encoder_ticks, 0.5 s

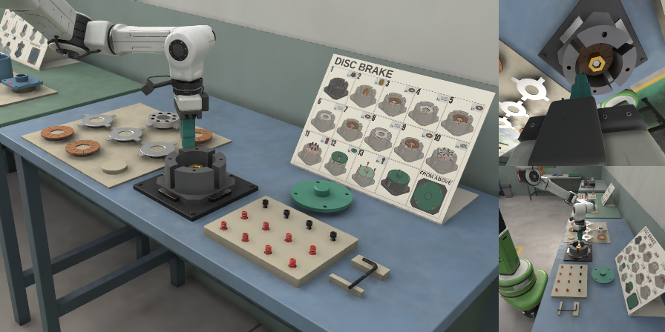R joints -47 58 99 115 -58 -96 -37, 658 -118 102, 0 0 -100, -53 -85 0, 0. Torso joints 565. Base. Camera -156 -1061 641, 66 61 -43, 69 -73 3
1518,2712,3169,3359,1390,955,1625,0,565,0,0,2048

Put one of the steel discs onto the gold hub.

1331,2800,3213,3325,1326,1040,1920,0,565,0,0,2048
